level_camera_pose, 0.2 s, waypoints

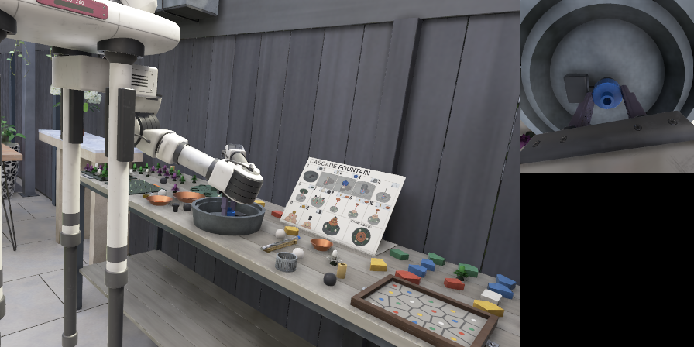R -79 395 1349, 0 100 0, -48 0 -88, 48. Base. Camera 446, 2 17 98, 99 -11 0
R480599587500600500452500412048 B500500500

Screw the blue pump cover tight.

R481599588500600500416500445043
